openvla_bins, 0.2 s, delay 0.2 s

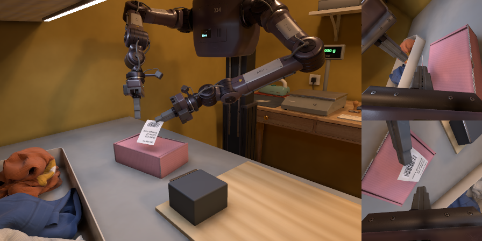R -156 -18 906, 6 100 -5, 4 -5 -100, 0. L -83 -2 936, -89 45 0, 32 63 71, 0. Base. Camera 442, -4 -96 -29

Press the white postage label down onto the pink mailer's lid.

128 128 128 128 128 128 0 126 130 130 128 129 128 0 128 128 128
